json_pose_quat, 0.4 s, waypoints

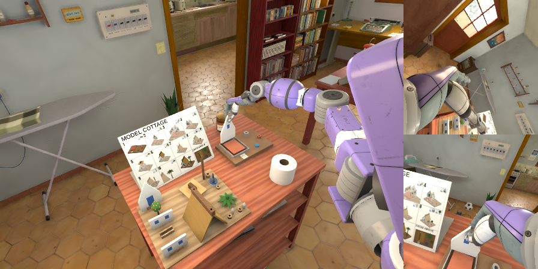R 356 -751 985, 32 20 -92, 59 -81 3, 0, tips 15 37 124, 16 56 125, 6 45 63, -10 43 55. L 481 96 1269, 29 -95 -5, -90 -30 31, 96, tips 15 12 123, 21 -106 124, 4 -106 125, -13 -107 122. Base. Camera 379 162 1597, 10 -79 -61, -100 -7 -7
{"right": {"position": [0.356, -0.751, 0.985], "rotation": [0.047, -0.932, -0.305, -0.188], "gripper": 0.000, "thumb": [0.015, 0.037, 0.124], "index": [0.016, 0.056, 0.125], "middle": [0.006, 0.045, 0.063], "ring": [-0.010, 0.043, 0.055]}, "left": {"position": [0.481, 0.096, 1.269], "rotation": [0.491, 0.645, -0.333, 0.481], "gripper": 0.096, "thumb": [0.015, 0.012, 0.123], "index": [0.021, -0.106, 0.124], "middle": [0.004, -0.106, 0.125], "ring": [-0.013, -0.107, 0.122]}, "base": [0.000, 0.000, 0.000]}

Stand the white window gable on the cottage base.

{"right": {"position": [0.356, -0.750, 0.982], "rotation": [0.047, -0.933, -0.304, -0.188], "thumb": [0.016, 0.049, 0.120], "index": [0.018, 0.044, 0.121], "middle": [0.006, 0.045, 0.062], "ring": [-0.010, 0.042, 0.056]}}
